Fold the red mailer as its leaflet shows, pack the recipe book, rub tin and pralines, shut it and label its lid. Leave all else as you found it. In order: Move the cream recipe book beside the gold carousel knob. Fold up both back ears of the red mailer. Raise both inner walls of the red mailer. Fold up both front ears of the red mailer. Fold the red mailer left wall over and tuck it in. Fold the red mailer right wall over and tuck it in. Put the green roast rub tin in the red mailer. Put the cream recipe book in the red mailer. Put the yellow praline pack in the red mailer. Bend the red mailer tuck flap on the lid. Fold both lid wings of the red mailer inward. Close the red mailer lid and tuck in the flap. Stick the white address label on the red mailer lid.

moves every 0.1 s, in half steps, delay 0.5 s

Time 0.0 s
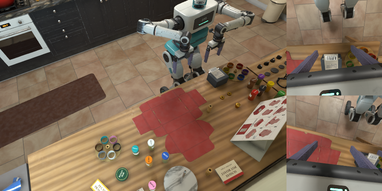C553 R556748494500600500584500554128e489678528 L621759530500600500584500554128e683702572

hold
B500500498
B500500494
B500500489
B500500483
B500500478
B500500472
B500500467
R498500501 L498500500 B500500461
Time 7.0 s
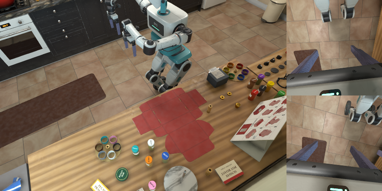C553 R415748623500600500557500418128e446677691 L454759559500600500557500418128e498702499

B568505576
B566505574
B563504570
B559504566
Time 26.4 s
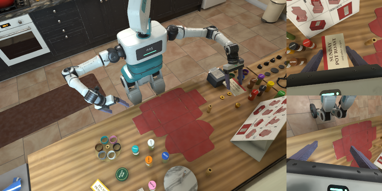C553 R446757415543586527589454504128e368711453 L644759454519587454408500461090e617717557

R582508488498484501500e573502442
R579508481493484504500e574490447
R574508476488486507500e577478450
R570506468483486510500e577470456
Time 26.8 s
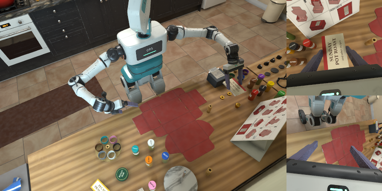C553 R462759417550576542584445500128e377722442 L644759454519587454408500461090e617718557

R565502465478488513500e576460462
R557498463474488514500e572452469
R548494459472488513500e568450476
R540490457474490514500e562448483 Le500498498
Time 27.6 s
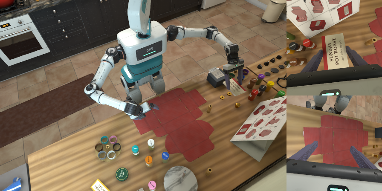C553 R494761407531587540586457527128e411714421 L644759454519587454408500461090e617718557

R510478468479498509500e528462503
R509480473483498508500e521472505
R505484479488500507500e519476505
R503490486491500504500
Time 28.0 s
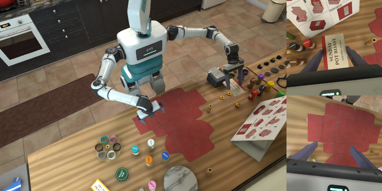C553 R502758398518596523588474540128e424702418 L644759454519587454408500461090e617718557

R502494492
hold
hold
hold
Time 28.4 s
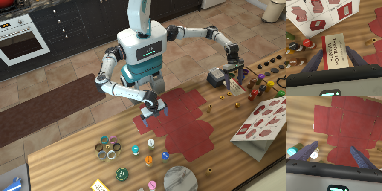C553 R505754390510599508589488545128e432694419 L644759454519587454408500461090e617718557

R500504502 L500502500
R500516500e500514500 L500514500e500514500
R500530500e502530500 L500530500e500532500
R500540500e502542500 L500542500e500542500
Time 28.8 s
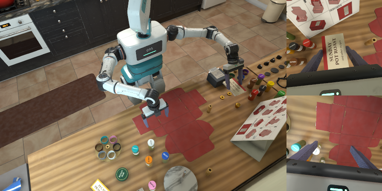C553 R505752388508600504589491545128e433692419 L644759454519587454408500461090e617718557

R500540500e500542500 L500540500e500542500
R500532500e500532500 L500530500e500534500
R500516500e500516500 L500514500e500518500
hold
hold
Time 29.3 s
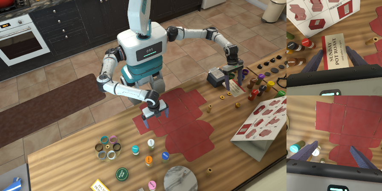C553 R505756388508600504589491545128e433695419 L644763454519587454408500461090e617721557

hold
hold
L484494459500498500500
L468486417500496500500
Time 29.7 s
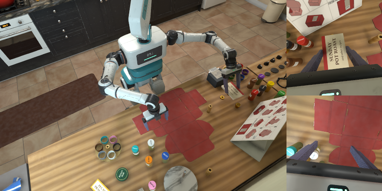C553 R505763388508600504589491545128e433702419 L644769454519587454408500461090e617728557

L461482401500494498500
L463484404499494498500
L464496406498494500500
L467516411498494500500
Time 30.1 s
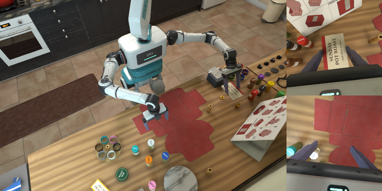C553 R505762388508600504589491545128e433702419 L644769453519587454408500461090e617728557

L474550433498496500500
L483580461498496500500
L494590484
L499582496
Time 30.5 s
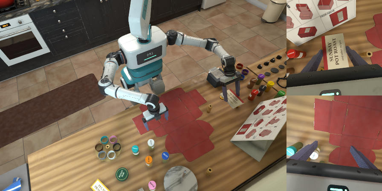C553 R505762388508600504589491545128e433702419 L635766432521587455410500457090e616730536

L500564500
L500546502500500500512
L500524502
hold
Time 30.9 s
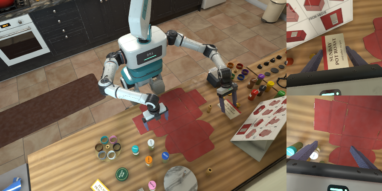C553 R505763388508600504589491545128e433702419 L630779419523587456411500454090e611734523

hold
L501498502
L502480509
L500458516
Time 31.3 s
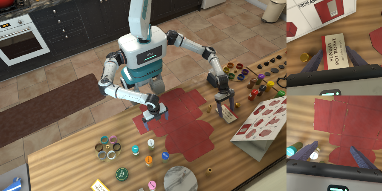C553 R505763388508600504589491545128e433702419 L630791419523587456411500454090e610740524

L499448518
L499450518500504500500
L500450515504522499500
L503448513511544497460
